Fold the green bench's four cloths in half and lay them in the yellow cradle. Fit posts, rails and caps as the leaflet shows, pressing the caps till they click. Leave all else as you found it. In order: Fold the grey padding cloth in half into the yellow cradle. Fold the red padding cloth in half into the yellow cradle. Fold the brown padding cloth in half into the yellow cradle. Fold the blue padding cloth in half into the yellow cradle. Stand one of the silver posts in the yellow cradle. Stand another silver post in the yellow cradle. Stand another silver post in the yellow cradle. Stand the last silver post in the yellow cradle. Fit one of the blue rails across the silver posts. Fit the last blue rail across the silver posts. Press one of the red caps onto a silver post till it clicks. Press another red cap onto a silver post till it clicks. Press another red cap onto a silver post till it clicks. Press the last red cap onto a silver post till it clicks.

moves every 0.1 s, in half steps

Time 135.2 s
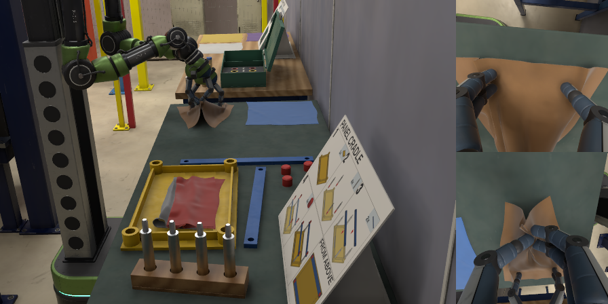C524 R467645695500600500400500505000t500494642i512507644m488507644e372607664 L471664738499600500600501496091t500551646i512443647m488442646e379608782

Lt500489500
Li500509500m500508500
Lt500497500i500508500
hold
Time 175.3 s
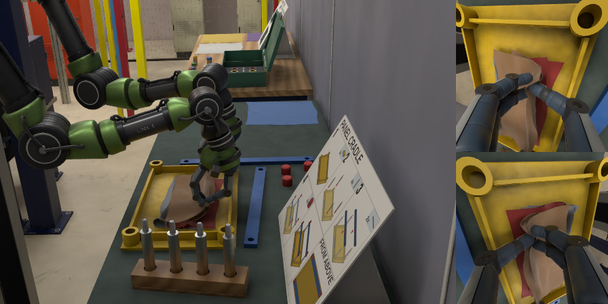C524 R480651518464593502407464504000t500494642i512507644m488507644e399602503 L482651567464593502593536496000t500505641i512493644m488493644e404601596

R517524499499500503500 L517524499
R513518499501500502500 L511520500501500502500
hold
hold
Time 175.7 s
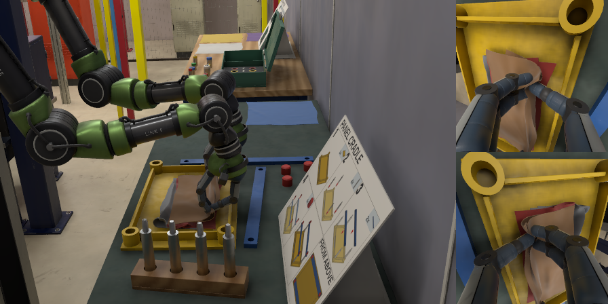C524 R483655518462593502407462504000t500494641i512507644m488507644e402601503 L485655567463593502593537496000t500505641i512493644m488493644e407600595

hold
R498500501
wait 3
R498498501
hold
R498492501499500498500 L500492500499500498500
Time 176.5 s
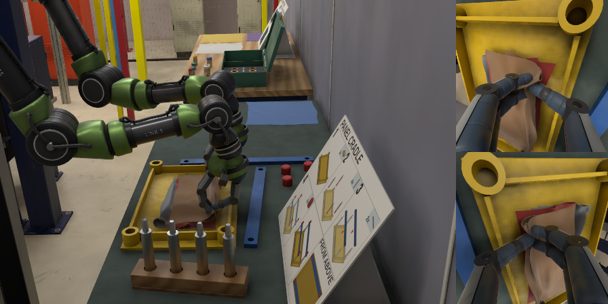C524 R483655518463593502407463504000t500494641i512507644m488507644e402601503 L485655567463593502593537496000t500505641i512493644m488493644e407600595

R501482502500500496500 L503484501498500496500
R503468503499500492500 L504470500499500492500
R505456502499500487500 L505456502499500487500
R503448503499500483500 L504446500499500483500
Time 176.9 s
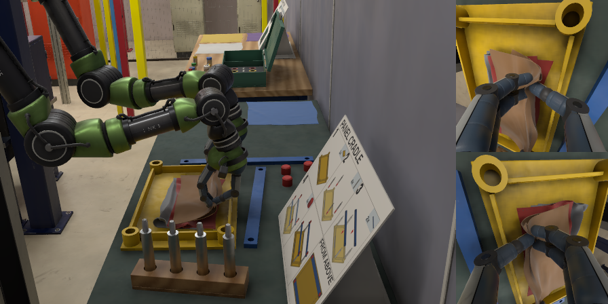C524 R484650518467595501406467504000t500494642i512507644m488507644e401601503 L486650567467595501594533496000t500505641i512493644m488493644e406600595

R503442501498500479500 L503440501500500478500
R501440502499500477500 L501440502499500477500
R498440501499500477500 L498442501499500477500
R496446500499500477500 L498446501499500477500
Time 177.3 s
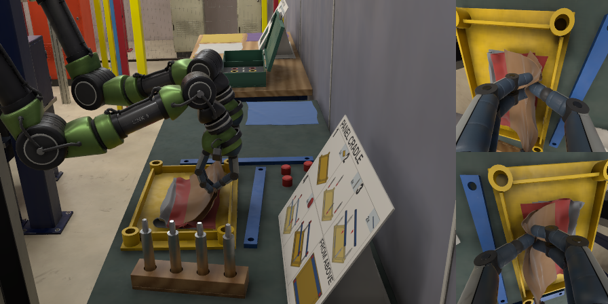C524 R485640519480598501402480504000t500494642i512507644m488507644e397603503 L487640567480598500598520496000t500505641i512493644m488493644e402602596

R496448500499500477500 L496450500501500476500
R494454500499500477500 L494454500499500477500
R494458500499500477500 L494458500500500478500
R494466500499500481500 L494466500499500481500
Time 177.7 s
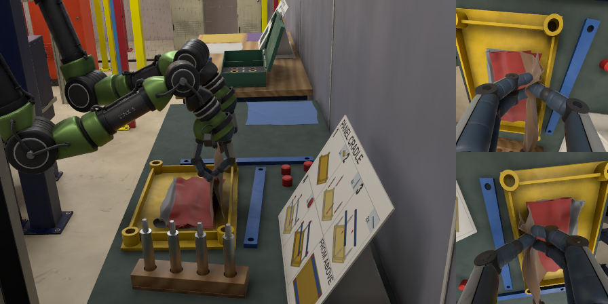C524 R484633518494600500400494504000t500494642i512507644m488507644e391604502 L486632567494600500600506496000t500505641i512493644m488493645e397604597

R494474500499500483500 L494474500500500485500
R496484502 L496484500500500489500
hold
hold
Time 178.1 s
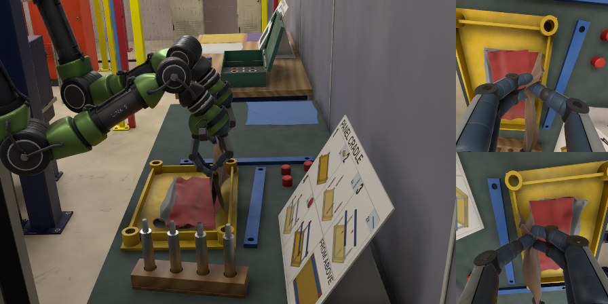C524 R484630519500600500400500504000t500494642i512507644m488507644e388605502 L486630567500600500600500496000t500505641i512493644m488493645e394605598

hold
R497498499
hold
hold
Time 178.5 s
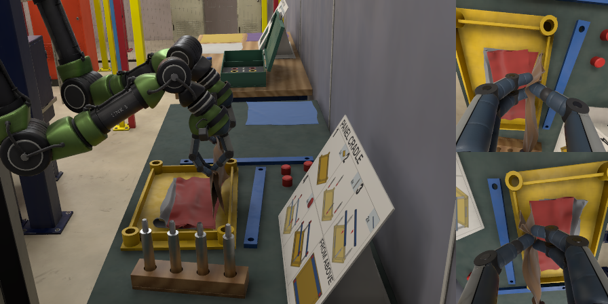C524 R484630519500600500400500504000t500494642i512507644m488507644e388605502 L486630567500600500600500496000t500505641i512493644m488493645e394605598

hold
hold
hold
hold
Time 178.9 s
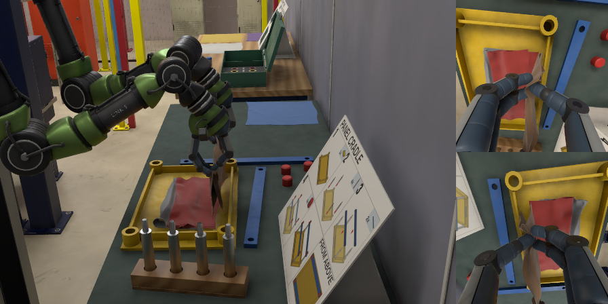C524 R484630518500600500400500504000t500494642i512507644m488507644e388605502 L486630567500600500600500496000t500505641i512493644m488493645e394605598

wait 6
R496504500499500498500 L496502500499500498500
R496508500 L492506501500500496500
R494516500500498496500 L487514501
R492520501501498493500 L486518502500498494500
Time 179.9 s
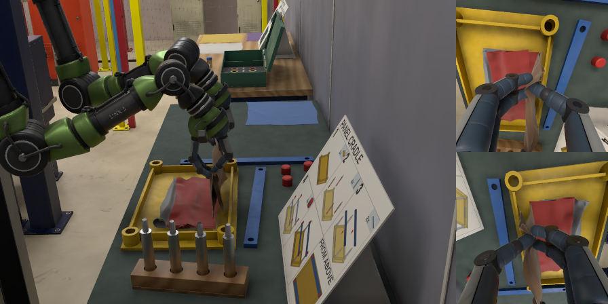C524 R484632518501600500400501504000t500494642i512507644m488507644e387605502 L485631567501600500600499496000t500505641i512493644m488493645e392605599

R487524501501500493500 L487522501500498494500
R487524499501500491500 L489524500501500493500
R485522500499500492500 L494526500501500493500
R483520501499500492500 L496528500500500494500
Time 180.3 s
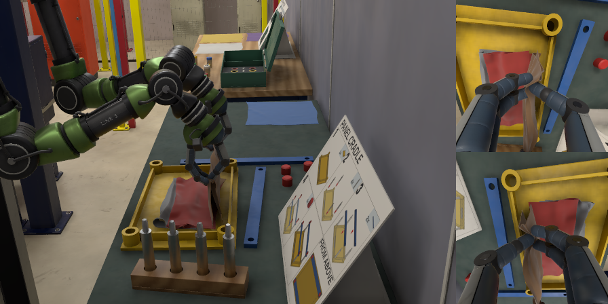C524 R482636518506600500400506504000t500494641i512507644m488507644e381607501 L484636567505600500600495496000t500504641i512493644m488493645e388606600

R481516501501500491500 L500526500
R479514502501500491500 L503524501498500496500
R481512501501500491500 L507522501
R481510501500500494500 L507520501
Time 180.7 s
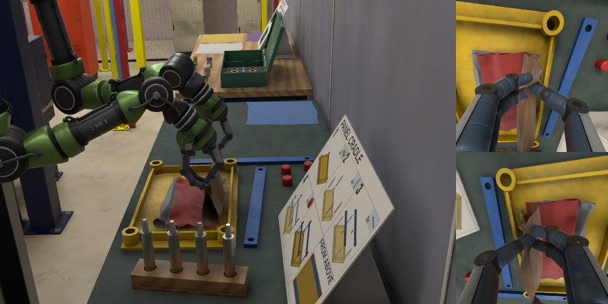C524 R479638519510599500401510504000t500494641i512507644m488507644e376607499 L485640567507600499600493496000t500504641i512493644m488493645e386607601

R483508501500500494500 L509514501
R487506499 L508510499
R491502499
hold
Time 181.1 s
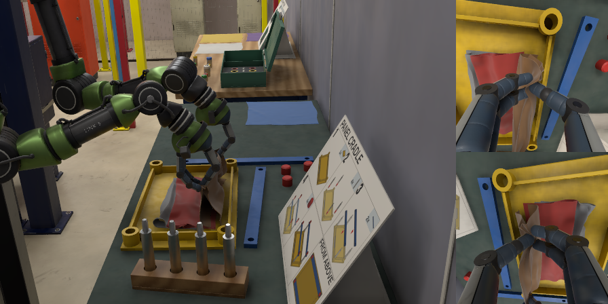C524 R477639519513599500401513504000t500494641i512507644m488507644e372608499 L486642567507600499600493496000t500504641i512493644m488493645e387606601

hold
L498498501
hold
hold
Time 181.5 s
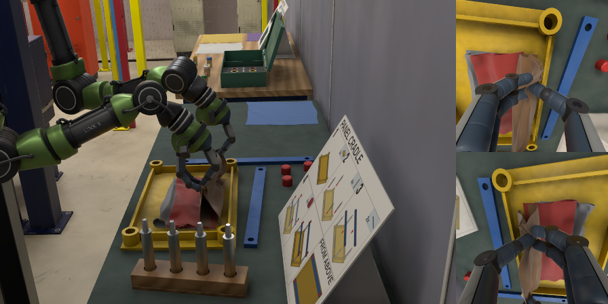C524 R477639519513599500401513504000t500494641i512507644m488507644e372608499 L486642567507600499600493496000t500504641i512493644m488493645e387606601

hold
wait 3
L498492501
R498498501 L498486501
R498496501 L498478501502500499500
